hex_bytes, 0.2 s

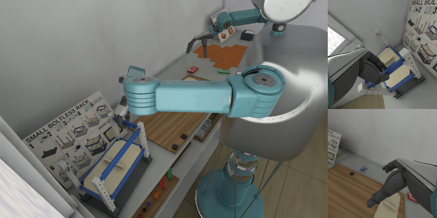R 163 481 1049, -25 92 -31, -80 -2 61, 96, tips 15 -12 123, 21 106 124, 4 106 125. L -209 579 589, -5 100 3, 45 0 89, 10, tips 14 -33 124, 21 -59 126, 4 -59 125. Base. Camera 835, -4 65 76, 100 6 0

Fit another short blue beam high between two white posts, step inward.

800800800800800800000800800800800800800800800800800800800800800800A9A81394682E7EF7208227FD72980F800800800
